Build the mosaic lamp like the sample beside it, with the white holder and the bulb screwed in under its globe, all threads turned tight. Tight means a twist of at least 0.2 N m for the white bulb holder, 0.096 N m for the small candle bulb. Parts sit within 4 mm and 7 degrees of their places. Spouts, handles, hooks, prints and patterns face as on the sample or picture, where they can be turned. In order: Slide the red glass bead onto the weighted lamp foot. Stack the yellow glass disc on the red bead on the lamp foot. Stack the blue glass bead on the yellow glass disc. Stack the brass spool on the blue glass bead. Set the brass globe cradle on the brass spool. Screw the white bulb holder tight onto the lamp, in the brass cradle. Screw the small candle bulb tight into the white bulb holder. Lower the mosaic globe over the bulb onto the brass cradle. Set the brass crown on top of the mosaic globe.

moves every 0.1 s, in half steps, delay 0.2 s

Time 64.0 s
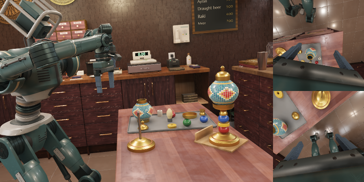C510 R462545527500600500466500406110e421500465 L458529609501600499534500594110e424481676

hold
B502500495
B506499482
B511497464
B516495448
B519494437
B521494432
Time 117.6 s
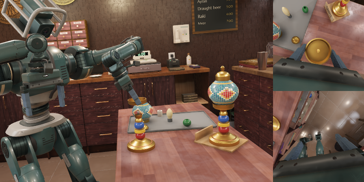C510 R421545450500600500436500423110e353505424 L495559512545589505511501401081e497499578

L464506462
L481504477
L492502491
hold
hold
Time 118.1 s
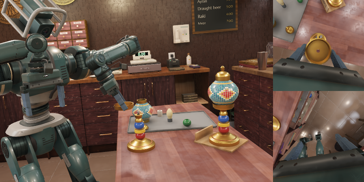C510 R421546450500600500436500423110e353505424 L483560499545589505510501401081e492499562

L500498500500500498500
hold
hold
hold
L521500502
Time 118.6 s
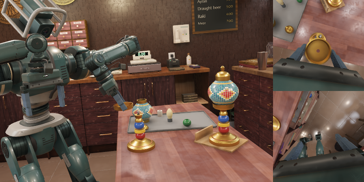C510 R421545450500600500436500423110e353505424 L483560499545589505510500401081e492499562

L540500505
L550502507
L550502507
L542502504
L533502504
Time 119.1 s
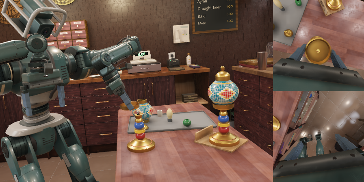C510 R421546450500600500436500423110e353505424 L489560500545589505510500401081e494499565

L521504502
L513506502
L504508501
L502508500
L500510500
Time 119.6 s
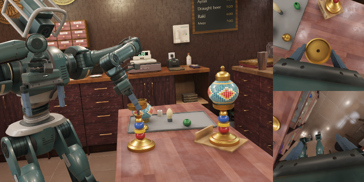C510 R421546450500600500436500423110e353505424 L497561500545589505510500401081e495500568

L500510500
L500510500
L500510500
L500510500
L498510500
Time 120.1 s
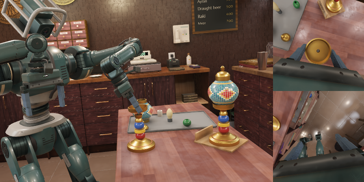C510 R421545450500600500436500423110e353505424 L497564500545589505510500401081e495502568

L498512500
L500512500
L500512500
L500508500
L500506500
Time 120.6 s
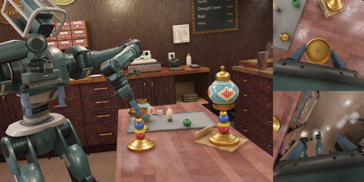C510 R421546450500600500436500423110e353505424 L497567500545589505510500401081e495503568

L500502500
hold
hold
L500502500500500502515
hold
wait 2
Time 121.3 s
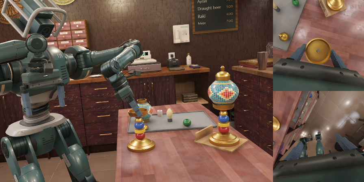C510 R421546450500600500436500423110e353505424 L497568500545589505510500401081e495504568

L496492501
L490480500
L496468509498498500500
L514464528497494505500
L535470556494490509500e512482573
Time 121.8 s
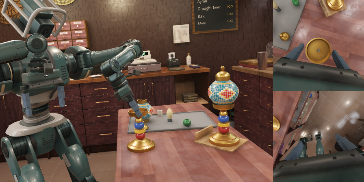C510 R421546450500600500436500423110e353505424 L497567500545589505510500401096e495503568

L547482583492486512500
L548496599492484512500
L545506605492484512500
L543510606492484512500
L541514606494484513500
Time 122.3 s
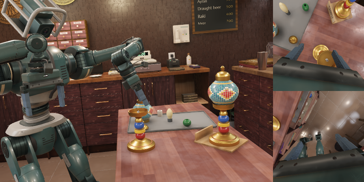C510 R421545450500600500436500423110e353505424 L503560514539592504518496402096e498501588

L539518607494484513500
L535522607494484513500
L533524606494484513500
L531526606496484513500
L529530606496484513500
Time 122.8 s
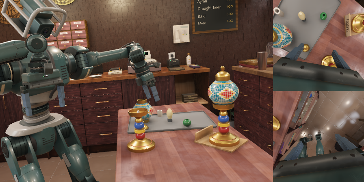C510 R421546450500600500436500423110e353505424 L516564544526596502534493406096e494508618

L527534607496484513500
L523538606496482513500
L520542604496482513500
L516546603496484513500
L512552602496484513500
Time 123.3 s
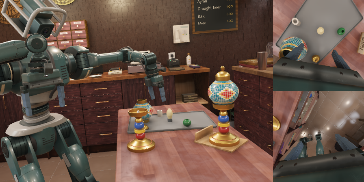C510 R421545450500600500436500423110e353505424 L523572572515599501549494413096e482514638

L507554597498484513500
L503554587500484510500
L499546567500488508500
L495534548499492506500
L497520527499494504500
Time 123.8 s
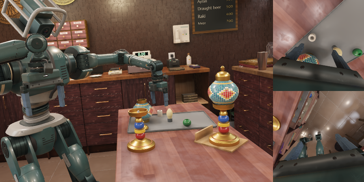C510 R421545450500600500436500423110e353505424 L526586597503600500561498421096e472516649

hold
hold
hold
hold
hold
hold
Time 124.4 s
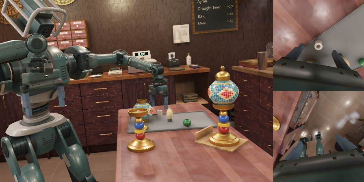C510 R421545450500600500436500423110e353505424 L526591604500600500565500424096e470517650

hold
hold
L500500498
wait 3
L500512502500500500460
L500524502500500500460
L500536500500500500460
L500540500500500500468
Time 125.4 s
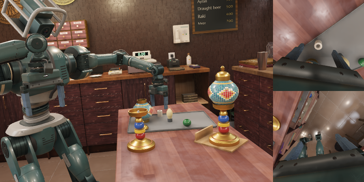C510 R421545450500600500436500423110e353505424 L526591604500600500565500424096e470517650

L500536500
L500526500
L500512500
L500504500
hold
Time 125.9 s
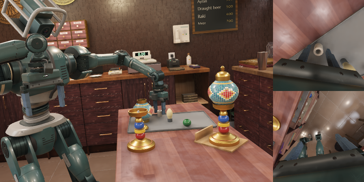C510 R421545450500600500436500423110e353505424 L526600604500600500565500424051e472517648

hold
L500500500500500500468
hold
hold
hold
hold
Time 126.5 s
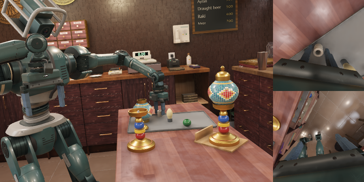C510 R421545450500600500436500423110e353505424 L526601604500600500565500424043e472517648

hold
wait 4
L500494498
L502482498
L504468487
L508458468
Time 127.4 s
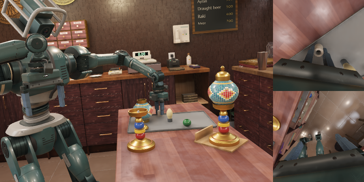C510 R421545450500600500436500423110e353505424 L526600604500600500565500424029e472517648

L507452444
L503446422
L495444411
L490444406
L486448405
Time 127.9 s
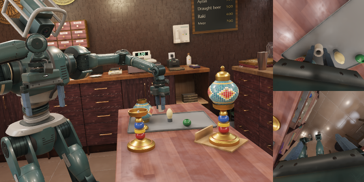C510 R421546450500600500436500423110e353505424 L527589593500600500565500424029e475517645

L484450405502500500500
L483450403
L479452402e539482439
L477456403e538478435
L475458403
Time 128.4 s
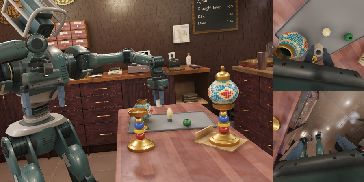C510 R421545450500600500436500423110e353505424 L523576569500600501565500424029e486515633

L473460403
L471462404
L469464402
L466466401
L463470401
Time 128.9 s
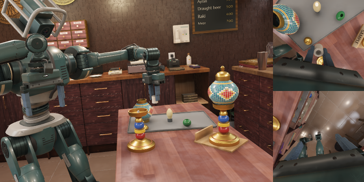C510 R421546450500600500436500423110e353505424 L517566546500600501565501424029e495510615

L461474402e511478412
L457480402500500498500
L452484401
L450490410
L452498422
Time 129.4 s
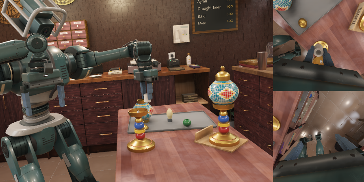C510 R421545450500600500436500423110e353505424 L506557517500600501565501424029e498505592

L460502439
L469504457
L481504475
hold
hold
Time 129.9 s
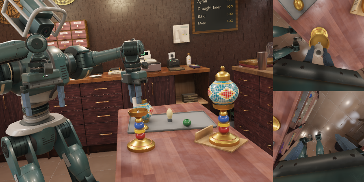C510 R421546450500600500436500423110e353505424 L495556500500600501565500424029e497504574

L500500500
hold
L500500500
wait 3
L505500505
L512502510
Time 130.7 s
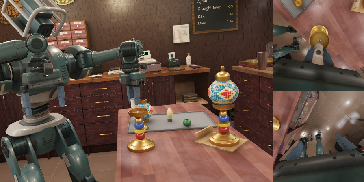C510 R421545450500600500436500423110e353505424 L493557498500600500565500424029e497504572

L514504511
L510506510
L507508507
L505510503
L502512502
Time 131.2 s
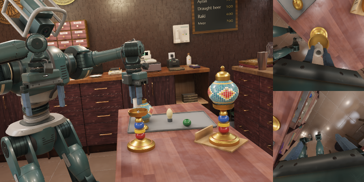C510 R421545450500600500436500423110e353505424 L495557500500600500565500424029e497505575

L500514500
L500514500
L500514500
L500514500
L500514500
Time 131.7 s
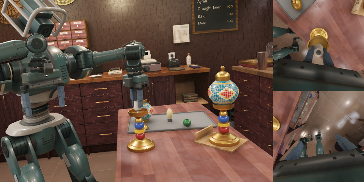C510 R421545450500600500436500423110e353505424 L496561500500600500565500424029e497506575

L500514500
L500512500
hold
L500506500
hold
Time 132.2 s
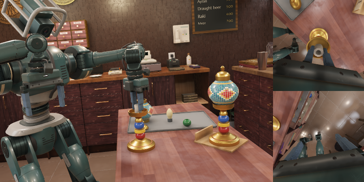C510 R421545450500600500436500423110e353505424 L496564500500600500565500424029e498508575

hold
L500506500500546500500
L500506500500590502500
L500506500500612502500e500500500
L500506500500614502500
L500506500500614502500
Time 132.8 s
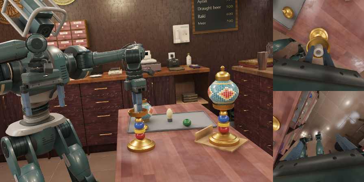C510 R421545450500600500436500423110e353505424 L496564500500600500530500405029e498508575

L500504498500616502500
L500504498500616502500
L500504498500616502500
L500504498502614502500
L500504498502614502500
